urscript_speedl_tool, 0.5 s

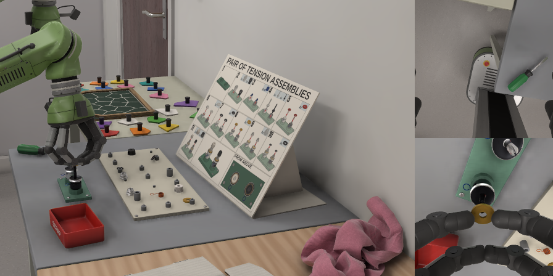R -255 513 1307, 17 97 -17, 71 0 70, 14, tips 18 -15 131, 18 15 131, -18 6 131, -18 -6 131. L -401 386 1689, 0 100 0, 48 0 -88, 126, tips 18 74 147, 18 -74 147, -18 -74 147, -18 74 147. Base. Camera 587, 1 32 95, 100 -2 0

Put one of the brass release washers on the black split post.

speedl(in_tool([0.002, 0.000, 0.013, 0.00, 0.00, 0.00]), a=5) # right
rq_move(255) # right
set_thumb([0.000, 0.000, 0.000]) # right
set_index([0.000, 0.000, 0.000]) # right
set_middle([0.000, 0.000, 0.000]) # right
set_ring([0.000, 0.000, 0.000]) # right
speedl(in_tool([0.000, 0.000, 0.000, 0.00, 0.00, 0.00]), a=5) # left
rq_move(0) # left
set_thumb([0.000, 0.000, 0.000]) # left
set_index([0.000, 0.000, 0.000]) # left
set_middle([0.000, 0.000, 0.000]) # left
set_ring([0.000, 0.000, 0.000]) # left
set_base([0.000, 0.000, 0.000])
